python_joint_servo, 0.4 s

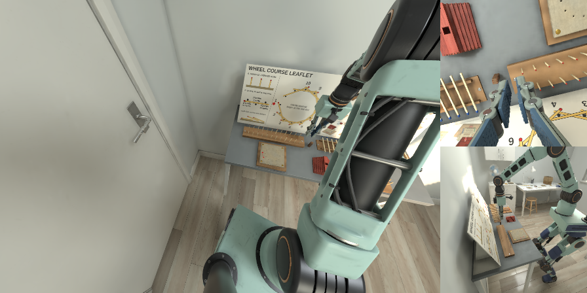R joints -16 36 -22 94 15 53 -26, 557 -4 109, 0 -1 -100, -25 97 -1, 12. Torso joints 323. Camera -19 168 646, 48 26 -84, 47 -88 0
arm.servo_j([-0.278, 0.626, -0.389, 1.639, 0.269, 0.930, -0.462])
arm.gripper.move(0.012)
torso.move(0.323)

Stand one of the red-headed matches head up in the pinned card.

arm.servo_j([-0.257, 0.661, -0.372, 1.644, 0.279, 0.888, -0.490])
